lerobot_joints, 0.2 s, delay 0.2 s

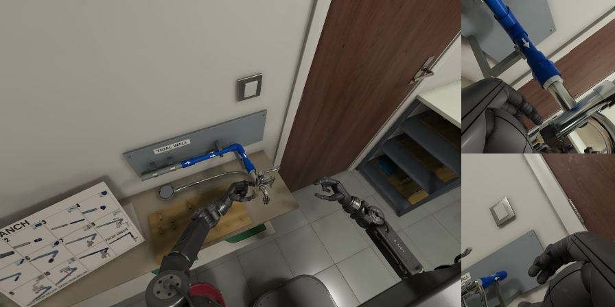R joints -21 13 2 122 -66 26 150, 431 -133 134, 43 90 -5, 80 -35 48, 28, tips 13 19 104, 20 59 105, 5 60 106, -8 34 55, -18 33 50. L joints 71 45 -109 78 -149 -55 -45, 517 87 133, -41 -90 14, -91 42 0, 19, tips 13 -17 104, 13 -61 105, 5 -36 62, -9 -34 55, -18 -33 50. Torso joints 689. Base. Camera 229 274 826, 55 -21 -81, -38 -93 -2
{"right_j1.pos": -20.9, "right_j2.pos": 13.3, "right_j3.pos": 2.0, "right_j4.pos": 122.2, "right_j5.pos": -66.3, "right_j6.pos": 25.7, "right_j7.pos": 150.2, "right_grip.pos": 35, "right_thumb_x.pos": 12.5, "right_thumb_y.pos": 18.9, "right_thumb_z.pos": 104.4, "right_index_x.pos": 19.7, "right_index_y.pos": 59.1, "right_index_z.pos": 105.2, "right_middle_x.pos": 5.3, "right_middle_y.pos": 59.7, "right_middle_z.pos": 105.6, "right_ring_x.pos": -8.5, "right_ring_y.pos": 33.9, "right_ring_z.pos": 55.4, "right_little_x.pos": -18.1, "right_little_y.pos": 32.9, "right_little_z.pos": 49.7, "left_j1.pos": 71.2, "left_j2.pos": 44.7, "left_j3.pos": -108.9, "left_j4.pos": 77.6, "left_j5.pos": -148.6, "left_j6.pos": -55.3, "left_j7.pos": -44.9, "left_grip.pos": 24, "left_thumb_x.pos": 12.7, "left_thumb_y.pos": -17.1, "left_thumb_z.pos": 104.1, "left_index_x.pos": 12.8, "left_index_y.pos": -61.4, "left_index_z.pos": 104.8, "left_middle_x.pos": 4.7, "left_middle_y.pos": -36.4, "left_middle_z.pos": 62.3, "left_ring_x.pos": -8.5, "left_ring_y.pos": -33.6, "left_ring_z.pos": 55.1, "left_little_x.pos": -18.2, "left_little_y.pos": -32.8, "left_little_z.pos": 50.2, "t1.pos": 688.7, "forward.pos": 0.0, "left.pos": 0.0, "turn_left.pos": 0.0}

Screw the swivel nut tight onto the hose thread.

{"right_j1.pos": -21.1, "right_j2.pos": 13.5, "right_j3.pos": 2.1, "right_j4.pos": 122.6, "right_j5.pos": -66.4, "right_j6.pos": 25.6, "right_j7.pos": 150.4, "right_grip.pos": 35, "right_thumb_x.pos": 12.5, "right_thumb_y.pos": 19.0, "right_thumb_z.pos": 104.4, "right_index_x.pos": 19.7, "right_index_y.pos": 58.8, "right_index_z.pos": 104.9, "right_middle_x.pos": 5.2, "right_middle_y.pos": 59.6, "right_middle_z.pos": 105.7, "right_ring_x.pos": -8.5, "right_ring_y.pos": 33.9, "right_ring_z.pos": 55.7, "right_little_x.pos": -17.6, "right_little_y.pos": 32.7, "right_little_z.pos": 49.2, "left_j1.pos": 75.4, "left_j2.pos": 38.0, "left_j3.pos": -115.3, "left_j4.pos": 71.3, "left_j5.pos": -148.0, "left_j6.pos": -62.4, "left_j7.pos": -42.0, "left_grip.pos": 15, "left_thumb_x.pos": 13.0, "left_thumb_y.pos": -25.1, "left_thumb_z.pos": 103.5, "left_index_x.pos": 13.4, "left_index_y.pos": -57.7, "left_index_z.pos": 104.7, "left_middle_x.pos": 5.3, "left_middle_y.pos": -36.4, "left_middle_z.pos": 62.5, "left_ring_x.pos": -8.5, "left_ring_y.pos": -33.6, "left_ring_z.pos": 55.9, "left_little_x.pos": -17.2, "left_little_y.pos": -32.8, "left_little_z.pos": 50.2, "t1.pos": 687.3, "forward.pos": 0.0, "left.pos": 0.1, "turn_left.pos": 0.0}
